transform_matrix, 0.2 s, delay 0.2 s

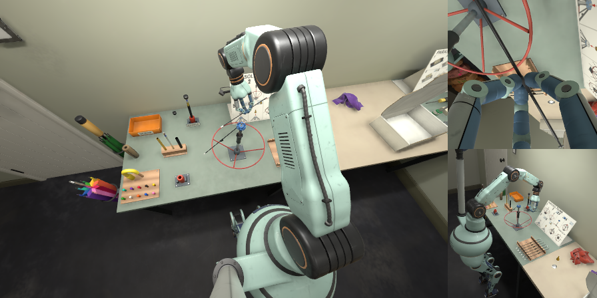R 513 1 208, -32 -29 -90, 59 -80 5, 2, tips 0 -9 146, 10 5 147, -7 2 146. Base. Camera 35 199 774, 45 -8 -89, -18 -98 0
matrix: 0.740 0.594 -0.316 0.513 0.522 -0.803 -0.287 0.001 -0.424 0.048 -0.904 0.208; gripper: 0.002; thumb: 0.000 -0.009 0.146; index: 0.010 0.005 0.147; middle: -0.007 0.002 0.146
base: 0.000 0.000 0.000

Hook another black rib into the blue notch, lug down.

matrix: 0.910 0.187 -0.370 0.496 0.011 -0.903 -0.430 0.098 -0.414 0.388 -0.824 0.235; gripper: 0.000; thumb: 0.000 -0.003 0.142; index: -0.003 -0.002 0.140; middle: 0.003 0.000 0.141
